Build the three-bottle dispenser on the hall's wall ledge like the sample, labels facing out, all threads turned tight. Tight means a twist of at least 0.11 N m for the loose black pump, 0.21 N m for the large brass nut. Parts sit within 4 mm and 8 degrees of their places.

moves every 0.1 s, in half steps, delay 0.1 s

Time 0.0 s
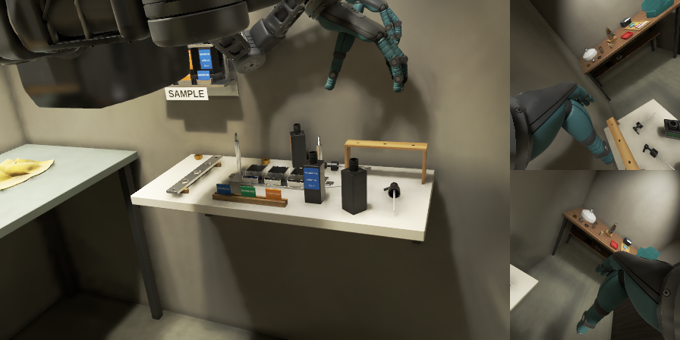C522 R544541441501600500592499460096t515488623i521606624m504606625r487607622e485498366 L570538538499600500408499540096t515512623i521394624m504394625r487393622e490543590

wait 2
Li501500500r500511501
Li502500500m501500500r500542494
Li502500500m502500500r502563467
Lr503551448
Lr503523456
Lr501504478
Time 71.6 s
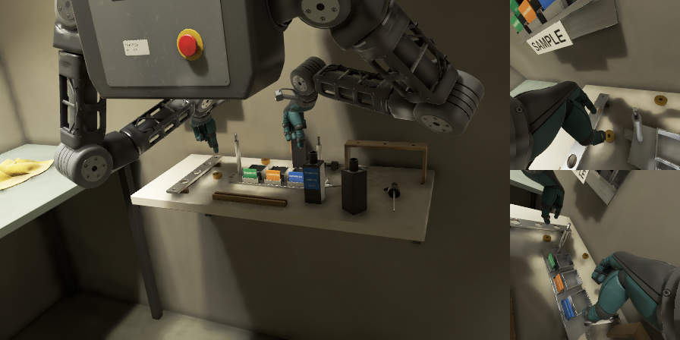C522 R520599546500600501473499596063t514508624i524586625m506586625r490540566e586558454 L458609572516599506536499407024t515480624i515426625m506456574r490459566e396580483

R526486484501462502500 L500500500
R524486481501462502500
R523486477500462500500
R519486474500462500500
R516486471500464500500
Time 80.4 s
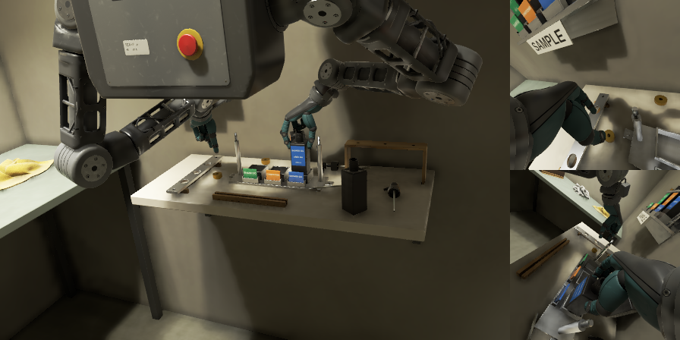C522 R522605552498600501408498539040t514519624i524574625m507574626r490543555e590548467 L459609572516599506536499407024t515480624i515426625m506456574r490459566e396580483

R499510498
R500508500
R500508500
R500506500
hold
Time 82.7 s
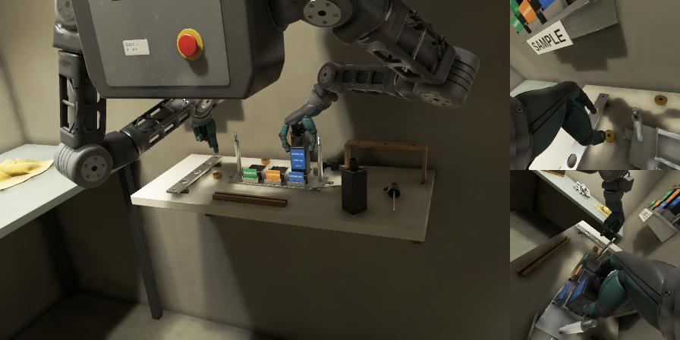C522 R522607552498600501408498539053t515512624i524580625m507581626r490542559e589549467 L458609572516599506536499407024t515480624i515426625m506456574r490459566e396580483

Rm500499500r500499505
Rt500501500r500499504
Rr500499502
hold
Li500499500
Lt500505501i501494501m500500505
Lt500514502i502485502m499494524
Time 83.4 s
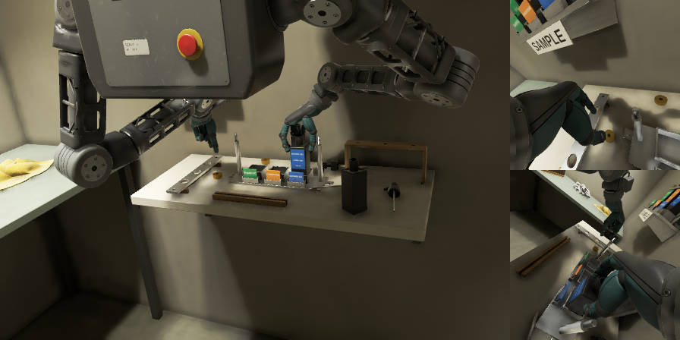C522 R522607552498600501408498539052t515513624i524580625m507580626r490540566e589549467 L458609572516599506536499407024t515480624i515426625m506456574r490459566e396580483

Lt500522501i505478501m498470545
Lt500523499i507476498m497447543
Lt500516498i506484497m500449526
Lt500511498m503470506
Lm503484499
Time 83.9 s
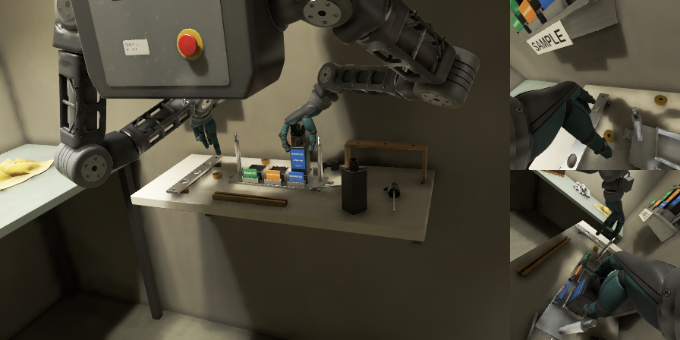C522 R522607552498600501408498539052t515513624i524580625m507580626r490540566e589549467 L458609572516599506536499407081t515505625i521399626m503418624r490459566e396580483

Lm502492499
hold
R500496500 L500496500t500489502i500507501m500509500
R500480500 L504478498500502500500t500484502i500512501m500512500
R502462499 L510462498501508502500i501513500m500512500
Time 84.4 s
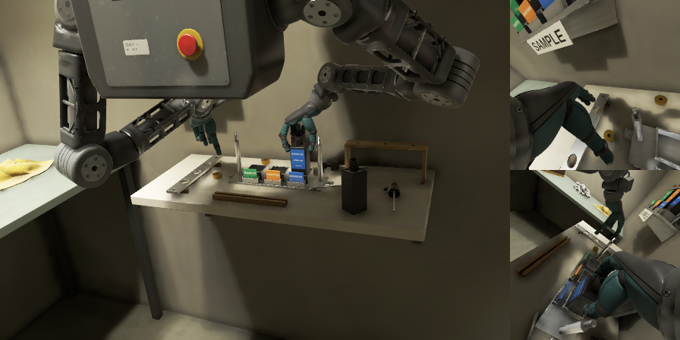C522 R522607552498600501408498539052t515513624i524580625m507580626r490540566e589549467 L458609572516599506536499407096t515510623i523397625m506396625r490459566e396580483

R509444496500506500500 L527464497504520505500i501511500m500512500
R519440487500516500500 L541476493506530508500t500493500i500504500m500505500
R532456479500526500500 L549484492504534509500t500500498i500505500m500505500
R541476473500534500500 L551488491504536509500t500500498m500503500
R543484473500538500500 L551492491507536510500t500504500m500504500
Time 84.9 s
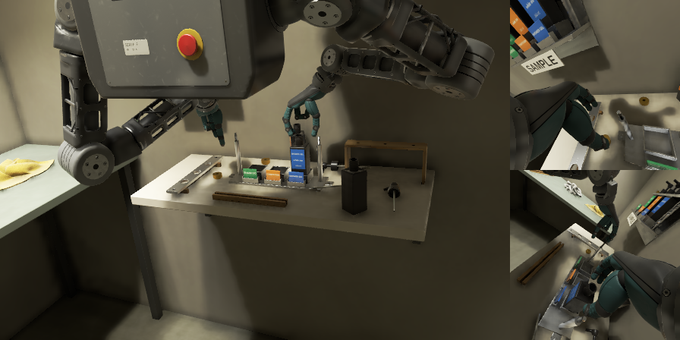C522 R526594550499600501413498549052t515513624i524580625m507580626r490540566e595544462 L466601571512599506517504401066t515493625i524412625m506412625r490459566e396580488

R544486472500538500500 L549492492507538510500t500495500i500505500m500505499r500500498
R544486472497538499500 L549490492506538508500t500498500i500501500m500501500r500500499e495496539
R544486472497538499500 L549490492506536508500t500492500i500503500m500502500r500500498
R544486472500538500500 L550490494506536508500t500500499i500498500m500498500r500500501
R546488471500538500500 L550490494506536508500m500498500
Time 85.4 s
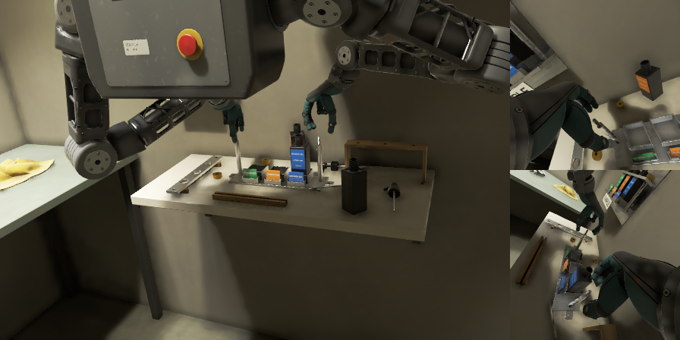C522 R538590542499600501435499576052t515513624i524580625m507580626r490540566e601538447 L479599569505599509481510402060t515491625i524417625m506417625r490459565e395580497

R544486472500538500500 L549490496506536508500t500502500
R543486473499538498500 L548492501507538510500
R544486472499538498500 L547492503505536511500
R544486472500538500500 L546490506504536509500
R544486472498538501500 L547490508506536508500
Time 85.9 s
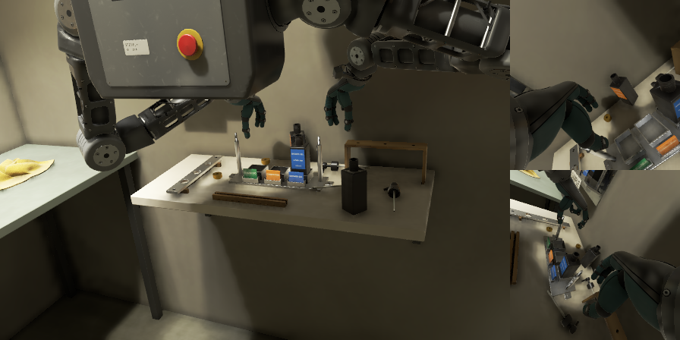C522 R550586535500600501467499594052t515513624i524580625m507580626r490540566e605531433 L492596568500599514449512415062t515492625i524415625m506415625r490459566e399579508

R544486472497538499500 L545490513506536508500
R543488473499536498500 L545490517506536508500
R540490476500532500500 L545490517506538508500
R527502482500524500500 L545490517506538508500
R518512490499514498500 L545490522506536508500
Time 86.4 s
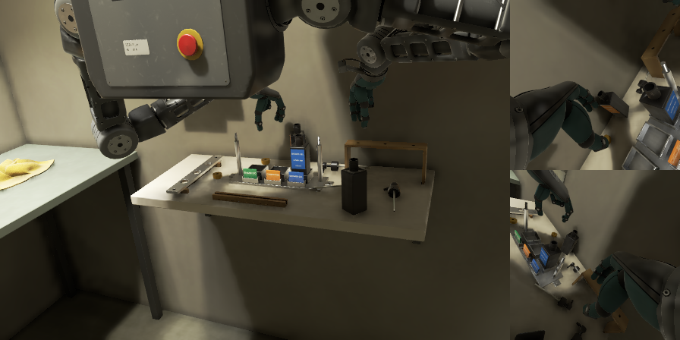C522 R562583527500600500500500600052t515513624i524580625m507580626r490540566e606522423 L505594572497598520422510438062t515492625i524415625m506415625r490459566e404576521

R507512495500506500500 L543490523506536508500
R502504499500502500500 L543490523506536508500
L544490520507536510500
L544490520505536511500
L542490521504536509500
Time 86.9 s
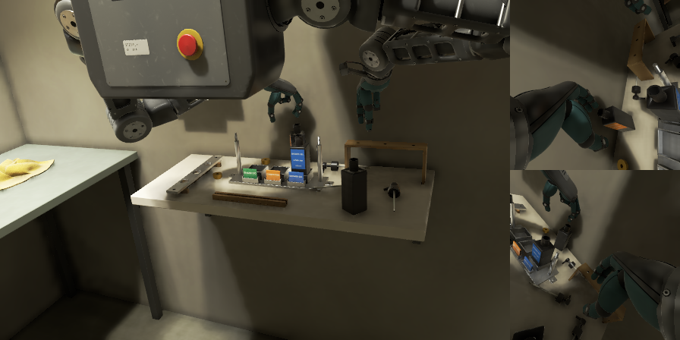C522 R564585526500600500507500600052t515513624i524580625m507580626r490540566e606521422 L515591577497596526406506466062t515492625i524415625m506415625r490459566e412570534

L537494521505532507500
L525506513504522505500
L514518507502512504500
L505514502
hold
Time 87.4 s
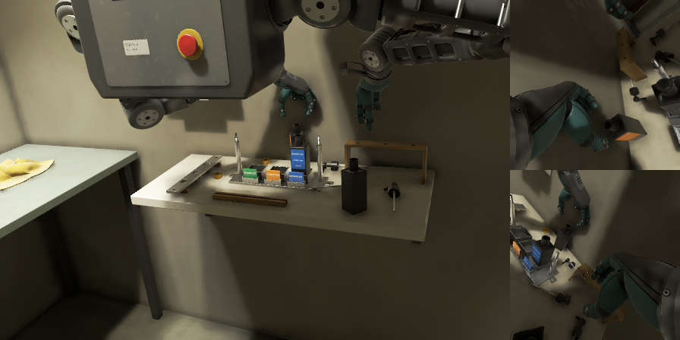C522 R564585526500600500507500600052t515513624i524580625m507580626r490540566e606521422 L525591582497595531400500492062t515492625i524415625m506415625r490459566e418564541

hold
hold
hold
L497514499500506500500
L496528495499512498500
L494538496499514498500
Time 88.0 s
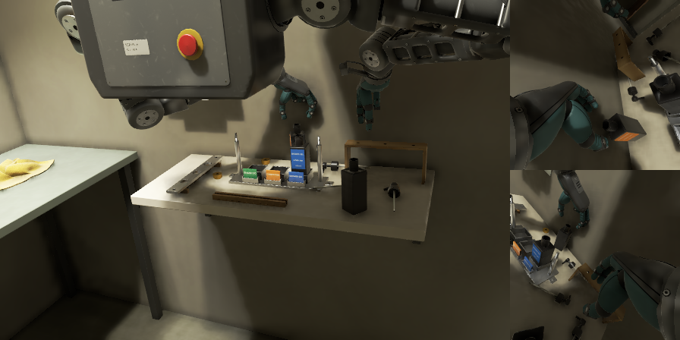C522 R564585526500600500507500600052t515513624i524580625m507580626r490540566e606521422 L525594582498595531400499496062t515492625i524415625m506415625r490459566e418564541

L496540495500512500500
L498538496
L499534498500502500500
L500532500
L500534500
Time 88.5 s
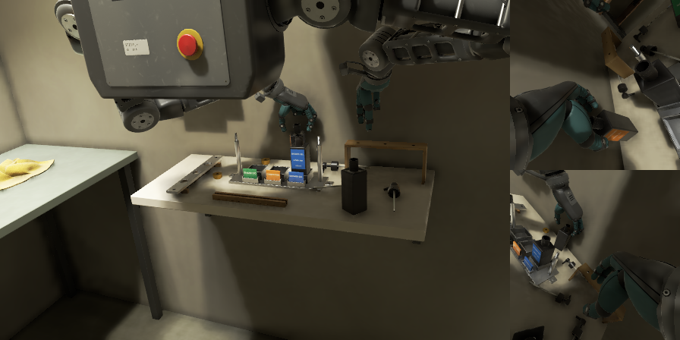C522 R564585526500600500507500600052t515513624i524580625m507580626r490540566e606521422 L524604581501595531400500503062t515492625i524415625m506415625r490459566e416566539

L500532500
L500528500
L500516500
hold
hold
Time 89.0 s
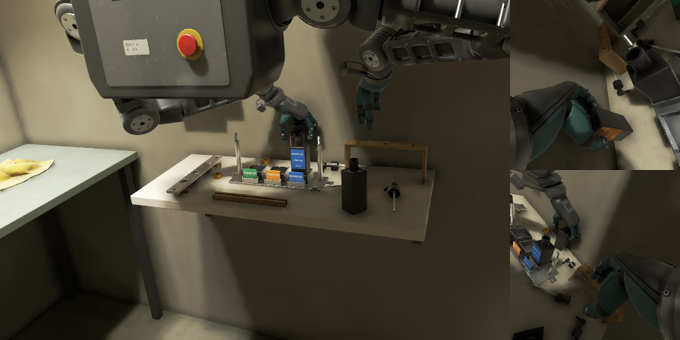C522 R564585526500600500507500600052t515513624i524580625m507580626r490540566e606521422 L524610581501595531400500503062t515492625i524415625m506415625r490459566e416567538

Lt500496500i500505500m500505500
hold
Lt500496500i500505500m500505500
Lt500496500i500505500m500505500
Lt500496500i500505500m500505500
Lt500496500i500505500m500505500
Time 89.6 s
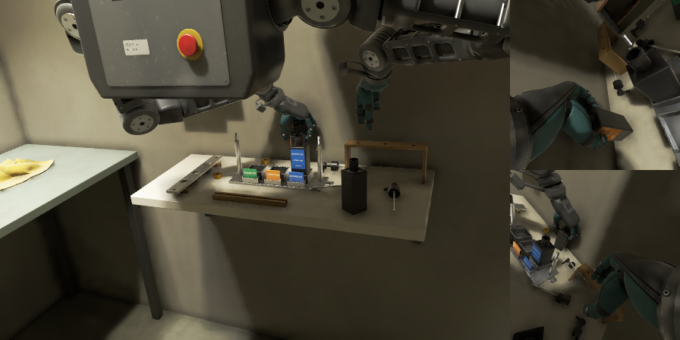C522 R564585526500600500507500600052t515513624i524580625m507580626r490540566e606521422 L524610581501595531400500503051t515487625i524421625m506421625r490459566e416567537

Lt500496500i499500500m500499500
Lt499496500i500499500m500499500
Lt499500500i500498500
Lt500490498i500506499m500506499r500500499
Lt501479495i499512498m500511497r500500497
Lt502471492i499515497m499514496
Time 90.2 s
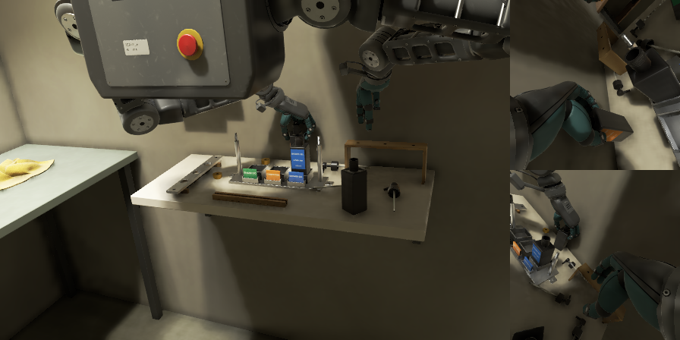C522 R564585526500600500507500600052t515513624i524580625m507580626r490540566e606521422 L524610581501595531400500503044t515483625i524424625m506424625r490459566e416567537

Lr500500497
Lt502472492i499515497m499514496r500500497
hold
Lr500500497
hold
L500498500t502480495i499512498m500511497r500499497
L500482500t501481496i499511498m500510498
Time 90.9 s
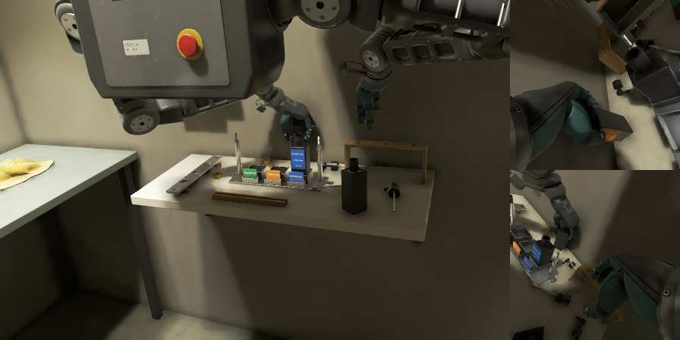C522 R564585526500600500507500600052t515513624i524580625m507580626r490540566e606521422 L524610581501595531400500503040t515480624i524425625m506425625r490459559e416567537

L499464498500498500500r500499498
L494452492499490498500r500499498
L488454483498478496500
L483470477498470496500
L482486475500466496500
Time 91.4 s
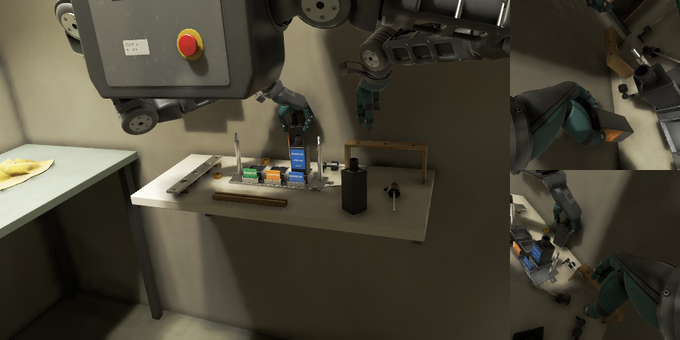C522 R564585526500600500507500600052t515513624i524580625m507580626r490540566e606521422 L523602580500595531400501498041t515481624i524426625m506425625r490458556e414567537

L482494473500464496500t502477495i499512498m500511497
L481496471498464496500t503474493i498513497m500513496
L482494473498464496500t503471492i498514497m500514496
L482494473500466496500t502475494i499513498m499512497r500499500
L482496473500466496500t501480496i499510498m499510497
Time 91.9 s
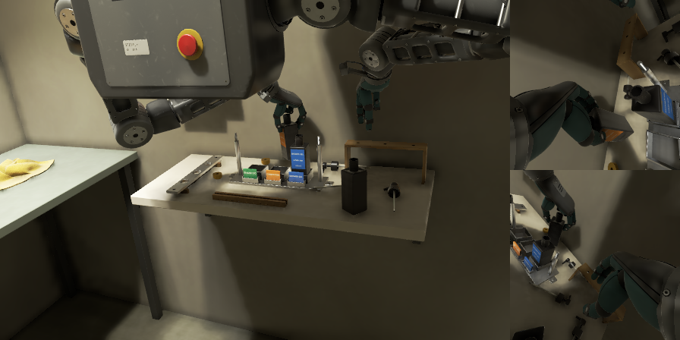C522 R564585526500600500507500600052t515513624i524580625m507580626r490540566e606521422 L517599572494596528407505463040t515481624i523426625m507426625r490457555e413573527

L482496473498464496500
L482494473498464496500
L482494473498464496500m500509497
L482496473501464497500e508512468
L482496473501466497500e505506482
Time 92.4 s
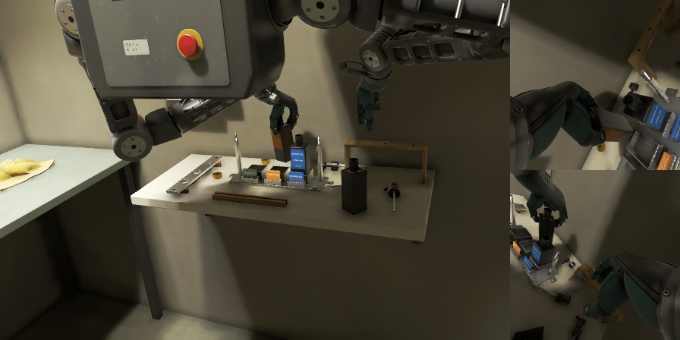C522 R564585526500600500507500600052t515513624i524580625m507580626r490540566e606521422 L512597565489596524425508434041t515482624i523426625m506426625r490456555e414578516

L482496473498466496500e502502495
L482496473498466496500e508504488
L482496475498466496500e512506477
L485498476498470496500
L489510485499480498500
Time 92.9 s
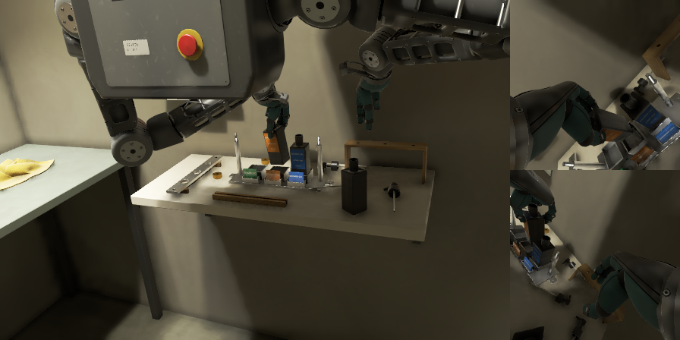C522 R564585526500600500507500600052t515513624i524580625m507580626r490540566e606521422 L507596557485597519450510414041t515482624i523426625m506426625r490456555e416580511

L494522492500488500500
L497518497
hold
hold
hold
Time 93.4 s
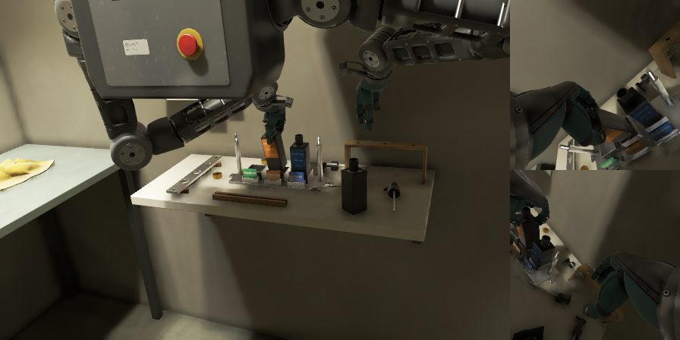C522 R564585526500600500507500600052t515513624i524580625m507580626r490540566e606521422 L505599555484597517460510409041t515482624i523426625m506426625r490456555e416581508

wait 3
L502500499
L504498500502498499500
L505500502
L503504503500498500500
L501508502
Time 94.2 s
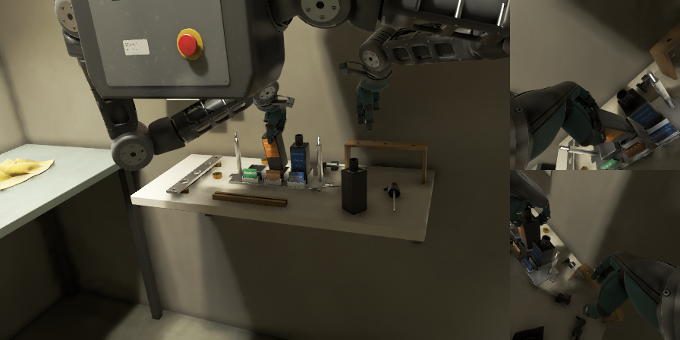C522 R564585526500600500507500600052t515513624i524580625m507580626r490540566e606521422 L506599555484597518460511409041t515482624i523426625m506426625r490456555e417581508

L500510500
L497508497
L494504496
L491500495
L497500499499500503500
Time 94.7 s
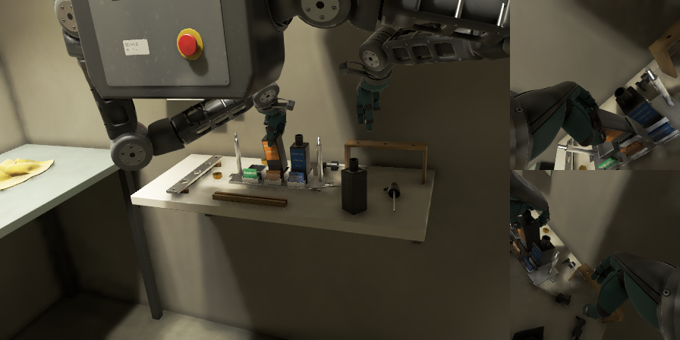C522 R564585526500600500507500600052t515513624i524580625m507580626r490540566e606521422 L505601555484597518461510409041t515482624i523426625m506426625r490456555e416581507

L505502502497500508500
L511504504496500511500
L512506503496500511500
L511508504496500511500
L511508504497500508500
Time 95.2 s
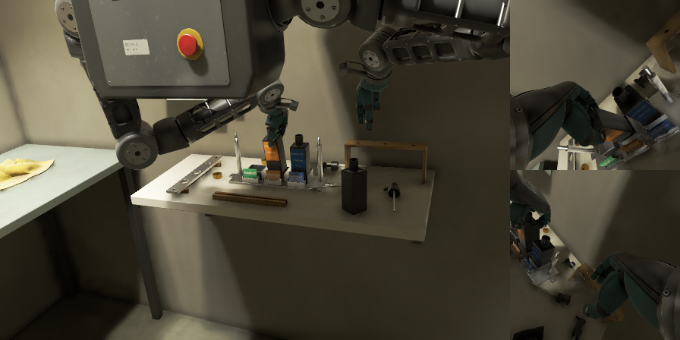C522 R564585526500600500507500600052t515513624i524580625m507580626r490540566e606521422 L506602555479596516460506408041t515482624i523426625m506426625r490456555e420580508

L508508503498500505500
L507508501498500505500
L506510504
L506510504499500503500
L501510502
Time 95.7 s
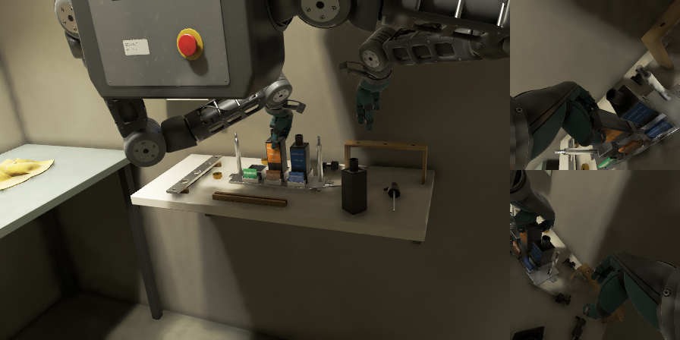C522 R564585526500600500507500600052t515513624i524580625m507580626r490540566e606521422 L508604556472595513460501408041t515482624i523426625m506426625r490456555e424580509

L500510500
L500510500
L500510500
L500510500
L500508500
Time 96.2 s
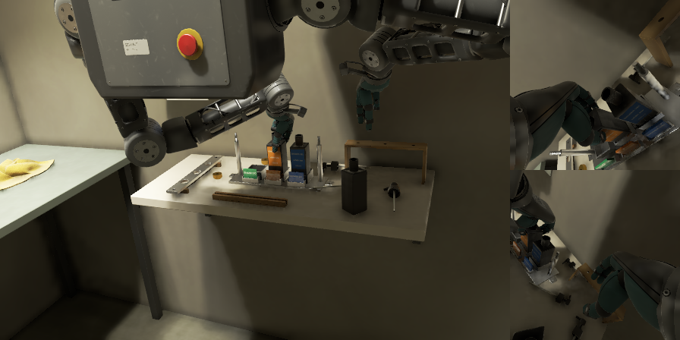C522 R564585526500600500507500600052t515513624i524580625m507580626r490540566e606521422 L509607556472595513460501408041t515482624i523426625m506426625r490456555e424580509

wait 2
Lt502476494i500511498m500511497
Lt502474494i499513498m500512497
Lt501485498i499507499m500507499
Lt500499500i499501500m500501500
Lt500502500i500498500m500498500
Lt500504500i500496500m500496500
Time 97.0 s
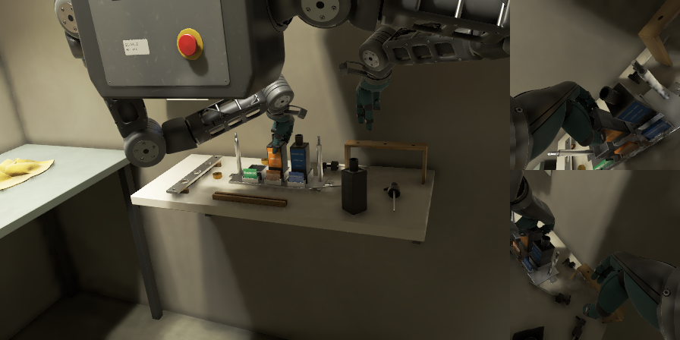C522 R564585526500600500507500600052t515513624i524580625m507580626r490540566e606521422 L509608556472595513460501408042t515482624i523426625m507425625r490456555e424580509

Lt500504500i500496500m500496500
hold
L500500500r500502503
Li500499500r500501505
Lt501500500r500501505
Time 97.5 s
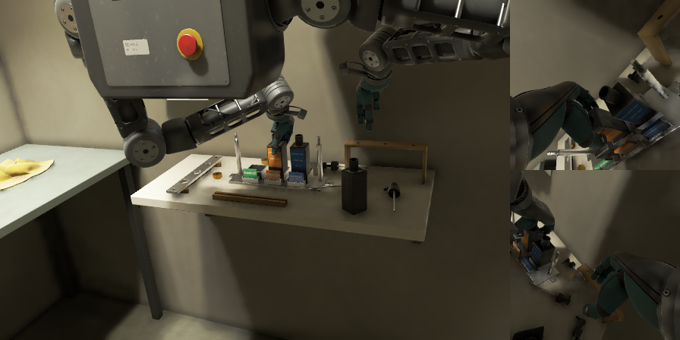C522 R564585526500600500507500600052t515513624i524580625m507580626r490540566e606521422 L509608556472595513460501408051t514487624i523421625m507421625r490457556e424580509

Lr500501503
Lr500501503
Lr500501504
Lr500501505
R506498493 L500492500r500501504
R518496481 L500474500
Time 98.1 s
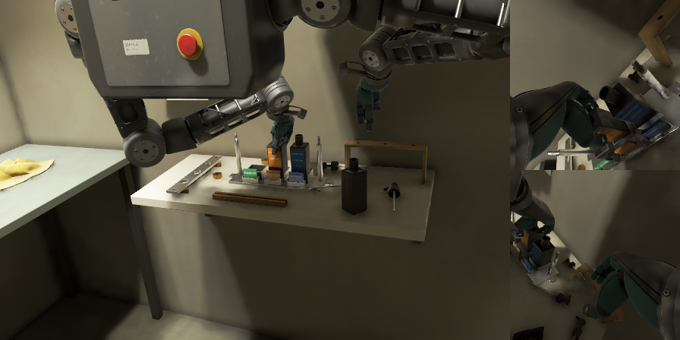C522 R564585526500600500507500600052t515513624i524580625m507580626r490540566e606521422 L509608556472595513460501408051t515487624i523421625m507421625r490459564e424580509

R538494466 L502452499t500505500i500494500m500494500
R557492451 L503430497500504500500
R566490441 L509426490497510499500
R567488438 L517442479497522499500e508494518
R556494445 L523464472497532499500
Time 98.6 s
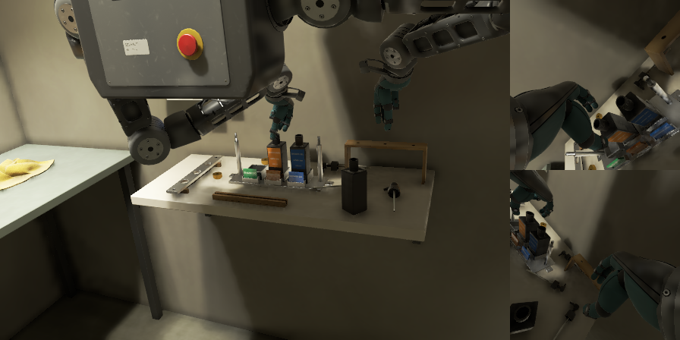C522 R575583516500600500507500600052t515513624i524580625m507580626r490540566e606503411 L509594555473595514457501410061t515491624i523415625m507415625r490460566e427579511

R539506463 L522484471495536498500
R521514482 L524496470494536496500
R507510495 L526500469495536498500
L526502469495536498500
R500500500 L526502469496536495500
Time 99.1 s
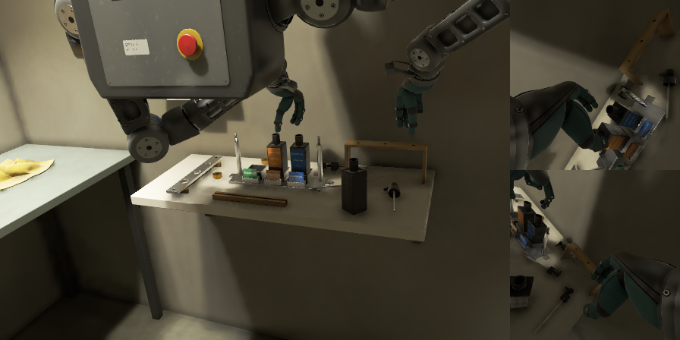C522 R584584507500600500507500600052t515513624i524580625m507580626r490540566e603491406 L516589548480596518431498428062t515492624i523415625m507415625r490460566e426579513

L526500469496538495500
L526500469495538498500
L527500471495536498500
L526502469494536496500
L524502470494536496500
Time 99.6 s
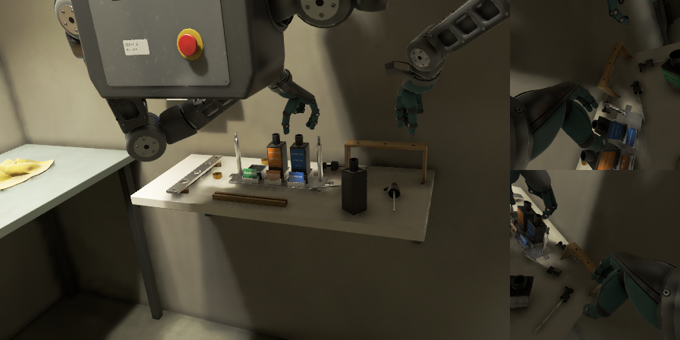C522 R584584507500600500507500600052t515513624i524580625m507580626r490540566e603491406 L523590539489598519410498456062t515492624i523415625m507415625r490460566e424578515

L524500470495536498500
L527500471495538498500
L528500470495538498500
L527500471496536500500
L526500469494536501500
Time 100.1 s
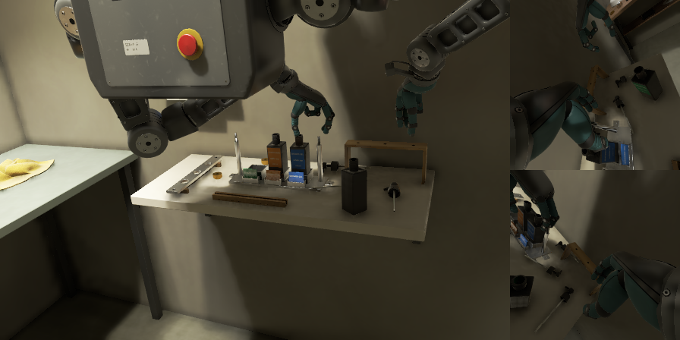C522 R584584507500600500507500600052t515513624i524580625m507580626r490540566e603491406 L531590531497599517401499490062t515492624i523415625m507415625r490460566e425577519

L527500471494536501500
L527502471494536501500
L528500470494536501500
L526500469495538502500
L527500471495538502500
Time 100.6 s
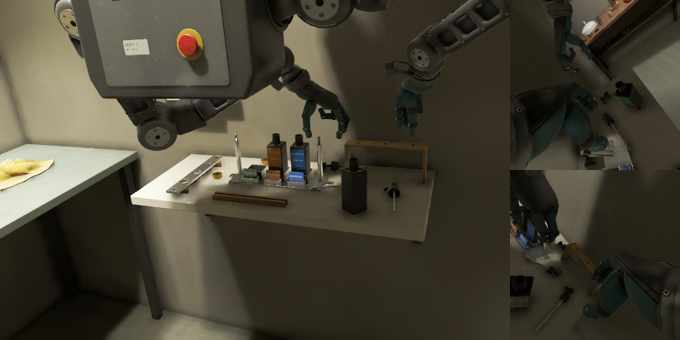C522 R584584507500600500507500600052t515513624i524580625m507580626r490540566e603491406 L538590523501599512403498524062t515492624i523415625m507415625r490460566e431574523

L527500471495536502500
L527500471495536502500
L528500468495536502500
L528500470495536502500e541468528
L528500470495536502500e540456546
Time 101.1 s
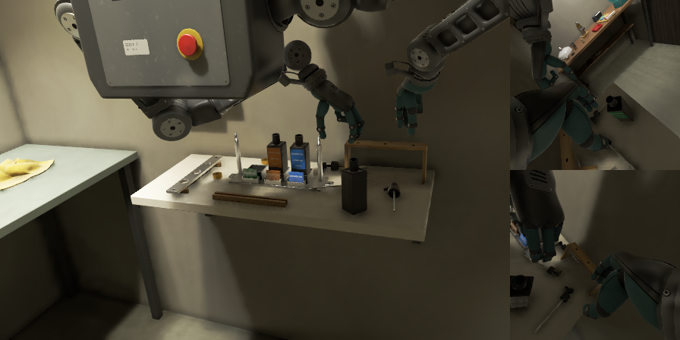C522 R584584507500600500507500600052t515513624i524580625m507580626r490540566e603491406 L545590514502600507417498556062t515492624i523415625m507415625r490460566e441569526

L527500473495536502500e542450547
L528500468495538502500e547448536
L526500469495536502500e549448527
L527500471495534502500e550452515
L521506478496528502500e543460509
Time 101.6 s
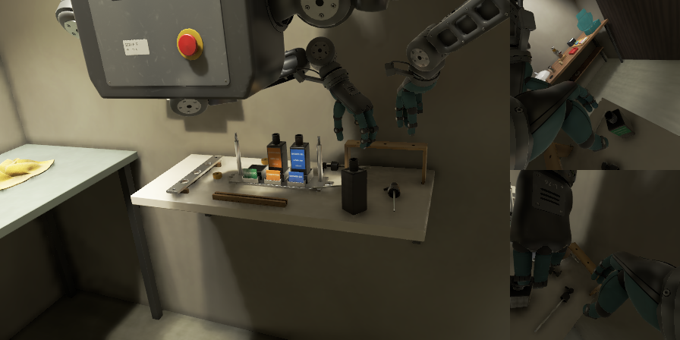C522 R584584507500600500507500600052t515513624i524580625m507580626r490540566e603491406 L553590506501600502441499581062t515492624i523415625m507415625r490460566e453556537

L515516485498518501500e529470507
L508520492498510501500e515482504
hold
hold
hold
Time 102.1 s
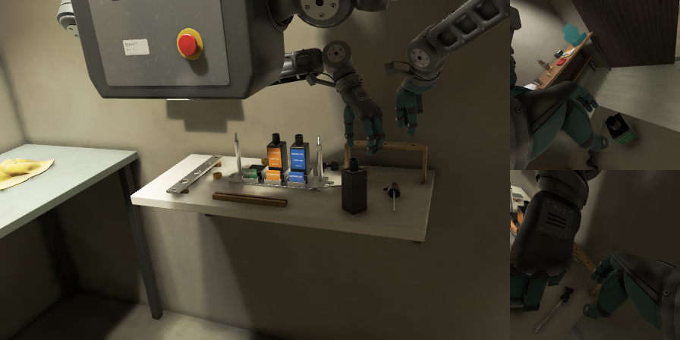C522 R584584507500600500507500600052t515513624i524580625m507580626r490540566e603491406 L556593502500600500454500589062t515492624i523415625m507415625r490460566e460549538

hold
hold
L489510496e490498511
L478522490502498499500e479496522
L475530489e478494525
L481532491e483492521
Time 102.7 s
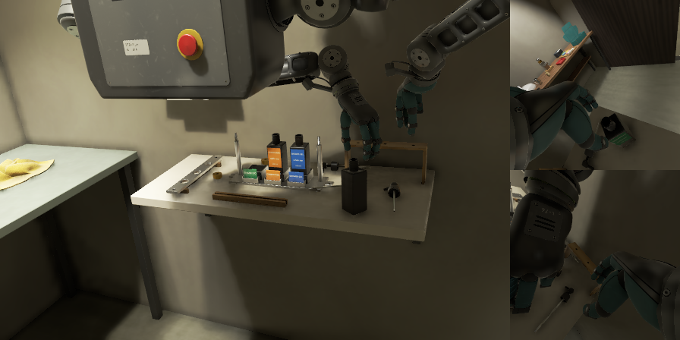C522 R584584507500600500507500600052t515513624i524580625m507580626r490540566e603491406 L553596501500600501453499589062t515492624i523415625m507415625r490460566e458549540

L489532494e491490515
L495532498e498488510
L498534501e499496503
L498534501
L499532498
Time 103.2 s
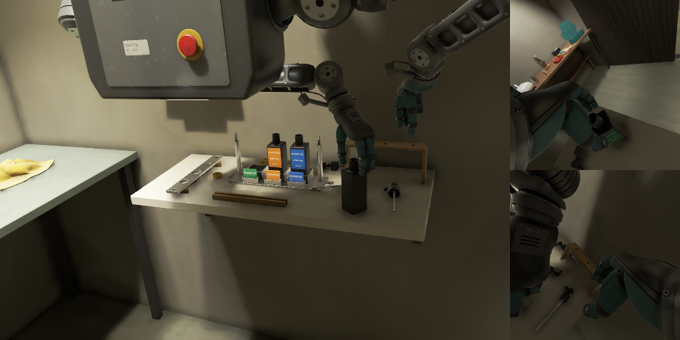C522 R584584507500600500507500600052t515513624i524580625m507580626r490540566e603491406 L551605500500600501453499588062t515492624i523415625m507415625r490460566e456547544

L500528500
L500516500
hold
hold
Lt500494500i500505500m500505500
hold
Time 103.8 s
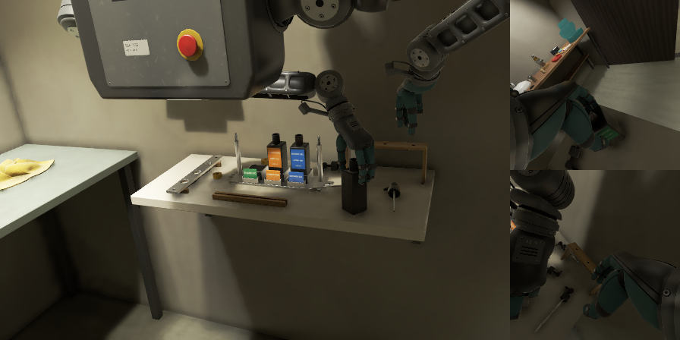C522 R584584507500600500507500600052t515513624i524580625m507580626r490540566e603491406 L551610500500600501453500588062t515492624i523415625m507415625r490460566e456549542

Lt500494500i500505500m500505500
Lt500496500i500505500m500505500
Lt500496500i500505500m500505500
Lt500496500i500505500m500505500
Lt500496500i500505500m500505500
